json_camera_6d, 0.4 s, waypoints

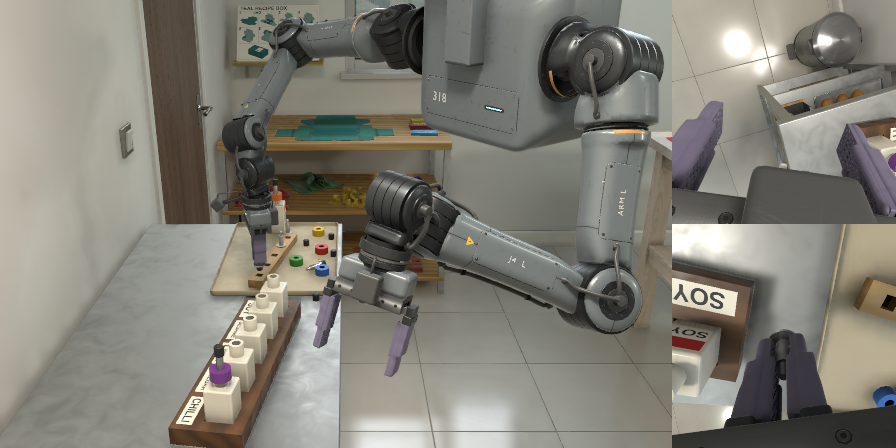R -177 74 1619, 1 93 37, -26 -36 90, 11. L 28 170 935, -26 95 16, -89 -30 33, 94. Camera 1640, -1 -93 -36
{"right": {"position": [-0.177, 0.074, 1.619], "rotation": [-0.967, 0.103, -0.234, -0.255, -0.356, 0.899], "gripper": 0.011}, "left": {"position": [0.028, 0.170, 0.935], "rotation": [-0.365, 0.057, -0.929, -0.894, -0.298, 0.333], "gripper": 0.094}}

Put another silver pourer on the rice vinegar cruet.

{"right": {"position": [-0.188, 0.093, 1.522], "rotation": [-0.928, 0.145, -0.342, -0.371, -0.341, 0.864], "gripper": 0.000}, "left": {"position": [0.028, 0.170, 0.935], "rotation": [-0.365, 0.058, -0.929, -0.894, -0.299, 0.333], "gripper": 0.094}}
